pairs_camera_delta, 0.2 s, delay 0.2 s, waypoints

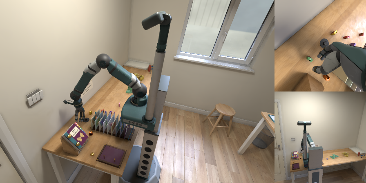R -483 240 1194, -14 99 -5, 22 8 97, 36, tips 15 21 125, 21 72 126, 4 73 125. Base. Camera 967, 9 -84 -53

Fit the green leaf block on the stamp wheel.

position x=-17 y=+10 z=-4 rotation rx=+0.2 ry=+0.3 rz=+0.0 grip=+1 thumb thumb_x=+0 thumb_y=+0 thumb_z=+0 index index_x=+0 index_y=+0 index_z=+0 middle middle_x=+0 middle_y=+0 middle_z=+0 | base forward=+1 left=+0 turn_left=+0.0
